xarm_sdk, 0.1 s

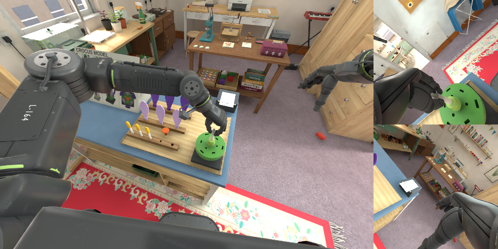R 476 -310 331, 0 0 -100, 100 0 0, 81, tips 13 -10 103, 18 89 104, 3 90 105, -11 90 102, -24 88 86. L 421 -55 184, 2 -1 -100, 20 98 0, 7, tips 13 -28 105, 20 -48 105, 5 -48 106, -8 -35 51, -18 -33 47. Base. Head 7 52. Camera 128 8 588, 61 8 -79, 12 -99 0
right.set_servo_cartesian([476.4, -309.9, 331.4, -179.9, -0.1, 90.1])
right.set_gripper_position(850)
right.move_thumb(12.5, -10.4, 103.3)
right.move_index(17.8, 89.0, 104.3)
right.move_middle(3.3, 89.6, 105.3)
right.move_ring(-10.6, 89.9, 102.2)
right.move_little(-23.7, 87.8, 85.8)
left.set_servo_cartesian([421.2, -55.5, 184.5, -179.8, 1.2, 168.5])
left.set_gripper_position(73)
left.move_thumb(12.8, -28.5, 104.9)
left.move_index(19.7, -48.0, 104.9)
left.move_middle(5.4, -47.9, 105.7)
left.move_ring(-8.1, -34.7, 51.4)
left.move_little(-18.2, -33.1, 47.2)
base.move(0.0, 0.0, 0.0)
head.move(6.9, 51.7)

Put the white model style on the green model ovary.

right.set_servo_cartesian([476.5, -310.0, 331.4, -179.9, 0.0, 90.1])
left.set_servo_cartesian([420.1, -57.0, 178.2, -181.5, 2.0, 168.4])
left.set_gripper_position(0)
left.move_thumb(12.5, -33.5, 103.6)
left.move_index(19.9, -46.7, 104.7)
left.move_middle(5.2, -45.5, 104.6)
left.move_ring(-8.1, -34.8, 51.2)
left.move_little(-18.0, -33.1, 47.6)
base.move(0.0, -0.2, 0.0)
